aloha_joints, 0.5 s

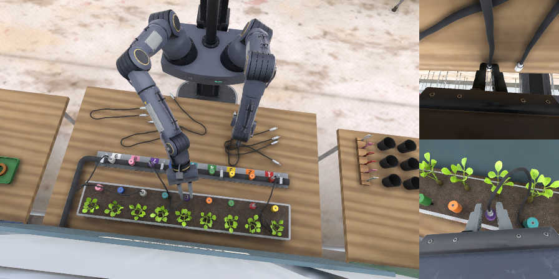R joints -2 66 27 61 -76 30 40, 758 -18 960, 68 21 -71, 29 -96 -1, 24. L joints -14 63 -23 96 -7 68 -4, 327 214 819, -69 16 -71, -23 -97 0, 10. Torso joints 542. Base. Camera 891 38 1957, -35 1 -94, -10 99 5
[-0.250, 1.098, -0.398, 1.683, -0.130, 1.193, -0.073, 0.09, -0.029, 1.152, 0.463, 1.057, -1.320, 0.520, 0.699, 0.22, 0.542, 0.000, 0.000, 0.000]

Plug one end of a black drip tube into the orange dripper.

[-0.311, 0.759, -0.433, 1.727, -0.186, 1.200, -0.134, 0.00, 0.013, 0.803, 0.493, 1.518, -1.318, 0.556, 0.785, 0.22, 0.542, 0.000, 0.000, 0.000]
